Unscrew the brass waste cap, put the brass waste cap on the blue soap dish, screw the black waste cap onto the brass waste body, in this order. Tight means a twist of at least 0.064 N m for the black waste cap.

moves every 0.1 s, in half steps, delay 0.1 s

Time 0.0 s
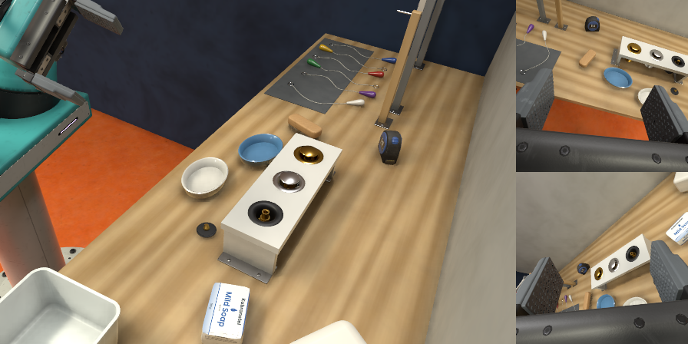C540 R457559376593526474463565433094 L468566497587538469467499406094

hold
L508504492506508501500
L520512479515518501493
L535520466522530499500
L545524453528542498496
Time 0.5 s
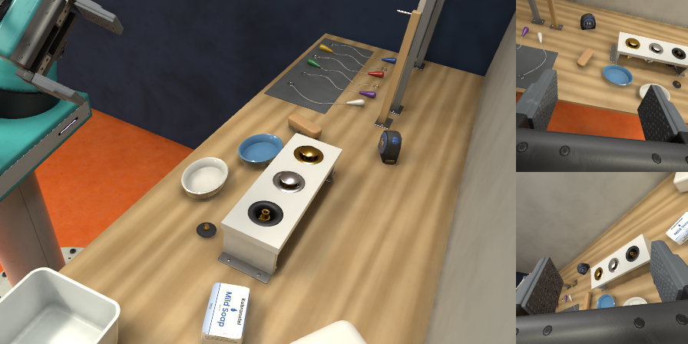C540 R457559376593526474463565433094 L472568493583542462455508411087

L550526448529548493500
L552528448528552490496
L548526448524552489500
L543522456519546485500
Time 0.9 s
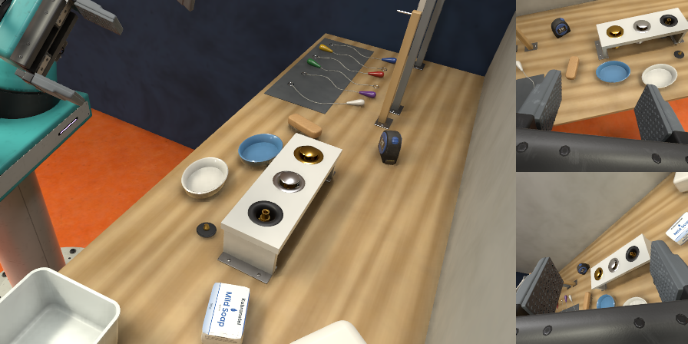C540 R457559376593526474463564433094 L483574482567547443427527437079

L540520458517542484495
L543522456521552475500
L548526450529566465496
L552528448536574457500
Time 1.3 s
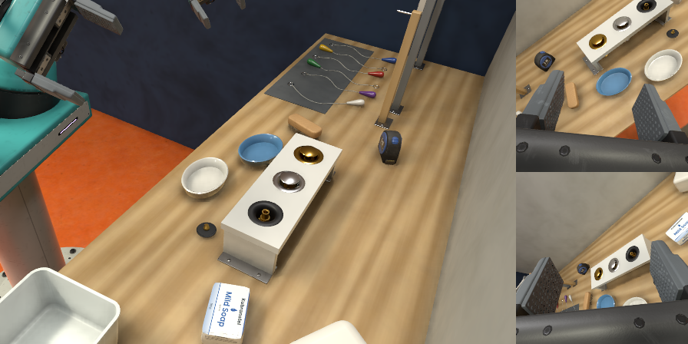C540 R457559376593526474463564433094 L493579472549548427417550477070

L551528446539578453495
L550530448538580449500
L548530450537580447496
L551532452537582447500
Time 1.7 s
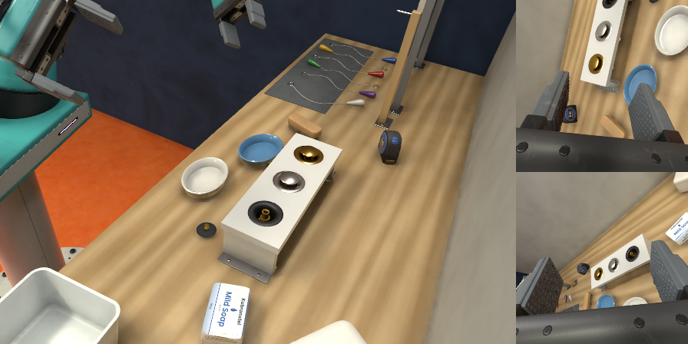C540 R457559376593526474463564433094 L504586461521557421447575539061

L553534451537584447500
L553534453540584448500
L551532454540584448500
L554534455538584451500
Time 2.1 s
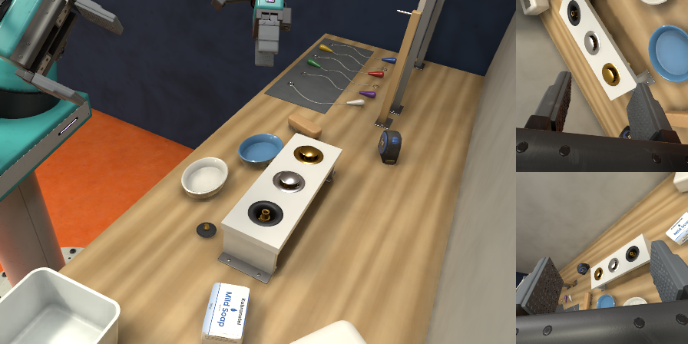C540 R457559376593526474463564433094 L515593450499575434515565574061

L554534457539580454500
L556536457540580458500
L556536459541578462500
L555542461540574467500
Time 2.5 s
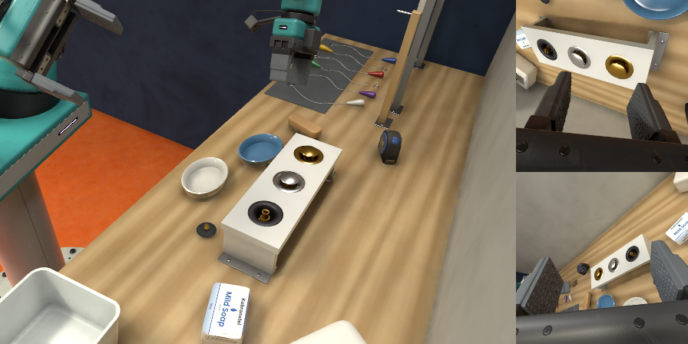C540 R457559376593526474463564433094 L527600441493592462574530560061

L551546462541572471500
L544550470536566478500
L536552476531558485500
L525546484524544489500
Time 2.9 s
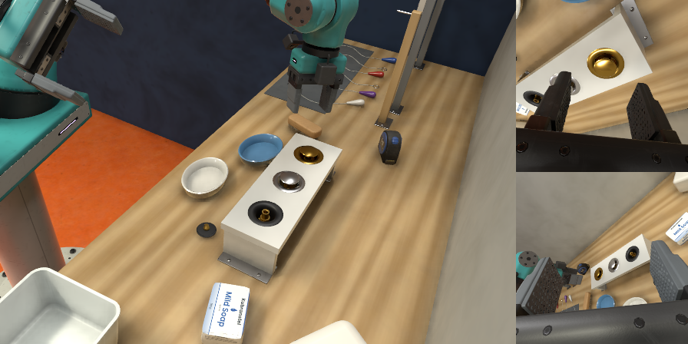C540 R457559376593526474463564433094 L537611435497600491598505520061

L515536486519532492500
L507518494509516496500
hold
hold
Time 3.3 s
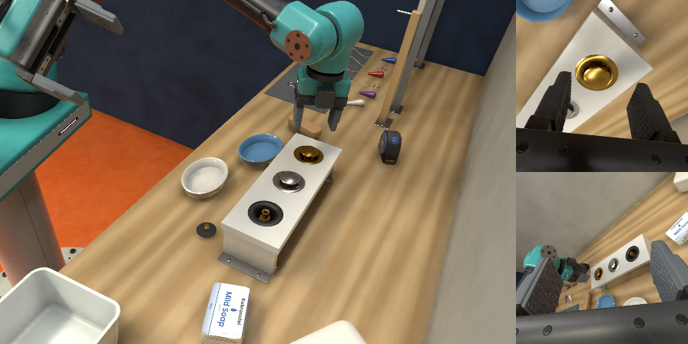C540 R457559376593526474463564433094 L539616433500600500600500505061

L502500500500500500500
hold
hold
L498518490500502500496
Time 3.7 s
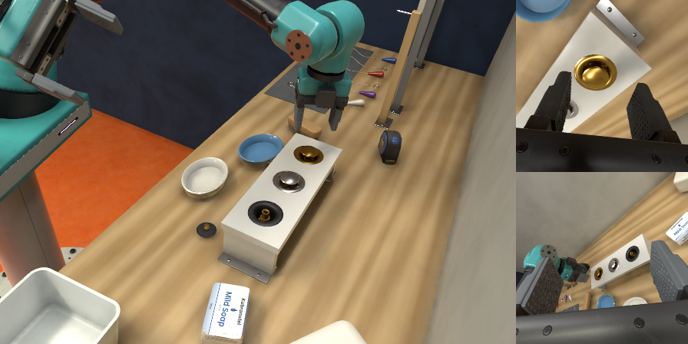C540 R457559376593526474463565433094 L539615433500600500600500505061

L496534480500502500493
L495540477500502500500
L496536480500502500500
L497534486500504500500
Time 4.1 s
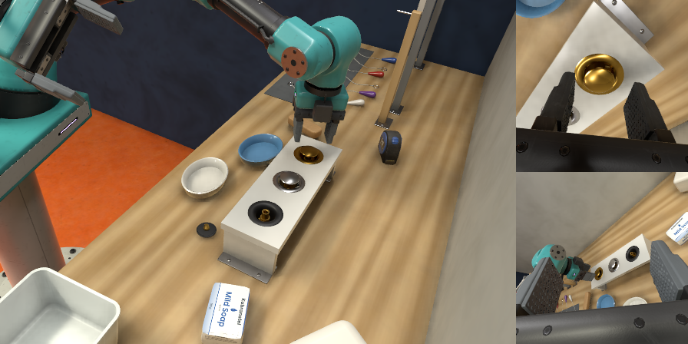C540 R457559376593526474463565433094 L538623429500600500600500503054

L498528492500502500496
L499526496500502500500
L500522498
L500512500
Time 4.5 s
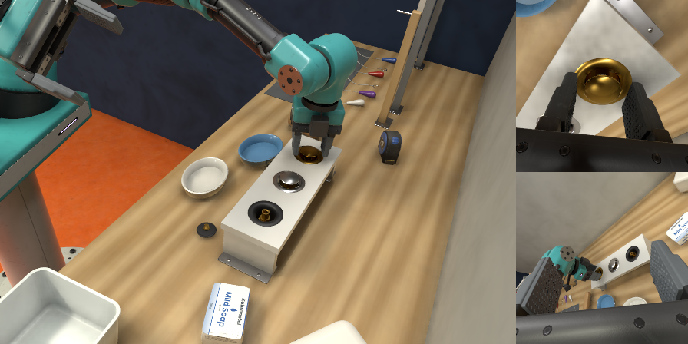C540 R457559376593526474463565433094 L538629428500600500600500501050

hold
hold
L500498500500500500481
hold
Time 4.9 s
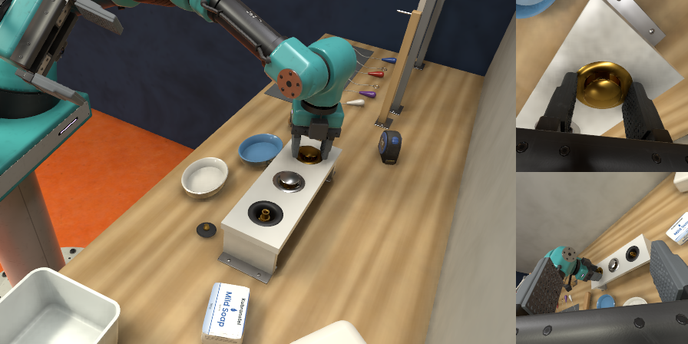C540 R457559376593526474463565433094 L538629428500600500600500501045

L500500500
hold
hold
hold
L500500500500480500494
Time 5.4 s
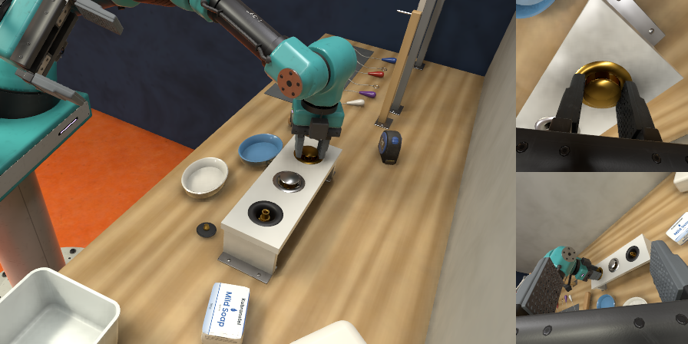C540 R457559376593526474463565433094 L538629428500600500600500501036

L500500500500456500500
L500500500500426500500
L500500500500406500500
L500500500500396500500
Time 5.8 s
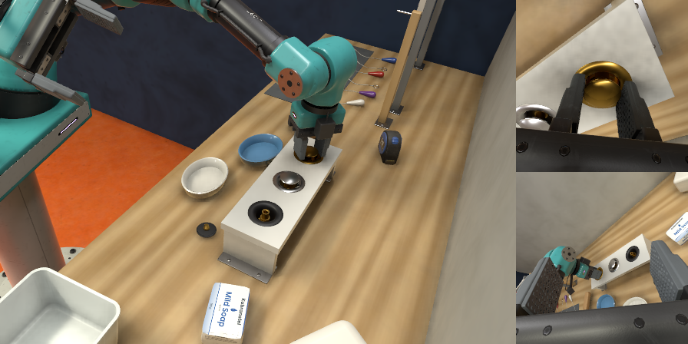C540 R457559376593526474463565433094 L538629428500600500587500549036

L500500500500396500500
L498500500500394500500
L498500500500396500500
L498500500500398500500
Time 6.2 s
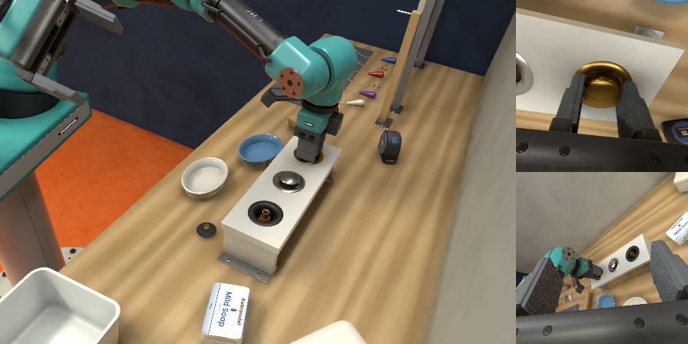C540 R457559376593526474463565433094 L538629428500600500526500596036

L498500498500396500500
L498500498500394500500
L498500498500396500500
L498500498500396500500
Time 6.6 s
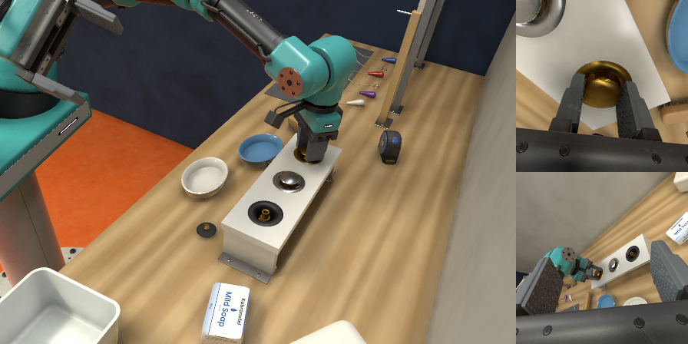C540 R457559376593526474463565433094 L538629428500600500450500587036

L498500498500396500500
L500498498500394500500
L500498498500396500500
L500496498500396500500
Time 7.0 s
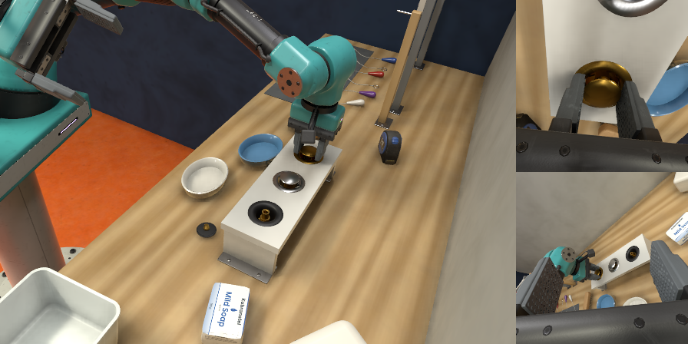C540 R457559376593526474463565433094 L538629428500600500403500526036

L500496498500396500500
L500496498500398500500
L500496498498408500500
L500496498498426500500
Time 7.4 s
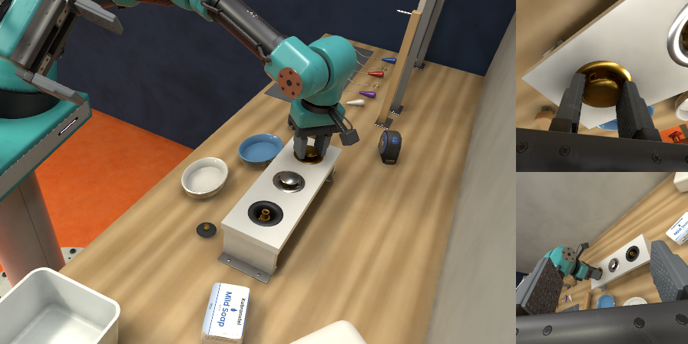C540 R457559376593526474463565433094 L538629428500600500411500454036

L500496498500460500500
hold
hold
L500498498500522498510
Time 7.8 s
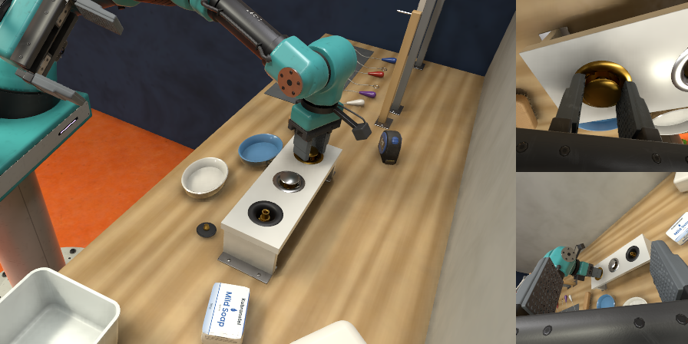C540 R457559376593526474463565433094 L538629428500600500421500439036

L500502498500546498500
L500502498500574500500
L500502500500596502500
L500500500500604500500
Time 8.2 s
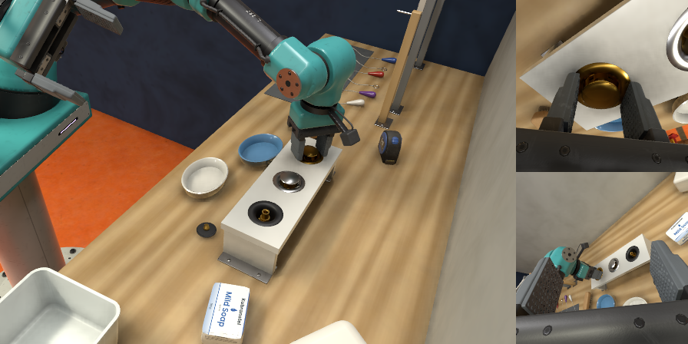C540 R457559376593526474463565433094 L538629428500600500401500486046

L502500500500604500500
L500500500500608500500
L500502500500604500500
L500500502500604500500
